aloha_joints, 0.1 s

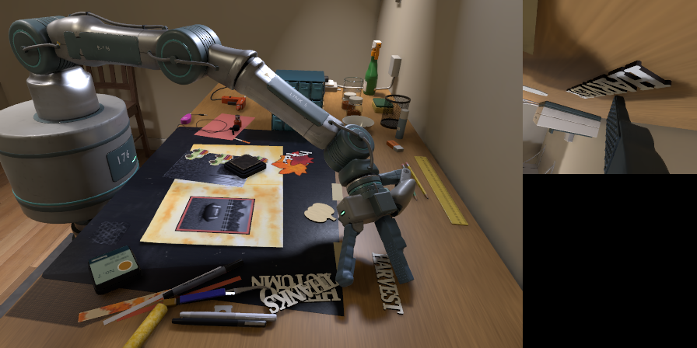R joints 14 83 37 -72 43 101, 849 -374 769, 35 -76 -55, 91 42 1, 90. Torso joints 126. Camera 673 -793 1196, -12 85 -51, 99 14 0
[0.250, 1.453, 0.644, -1.260, 0.743, 1.761, 1.00, 0.126]

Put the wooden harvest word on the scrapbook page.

[0.246, 1.437, 0.687, -1.269, 0.780, 1.815, 1.00, 0.126]
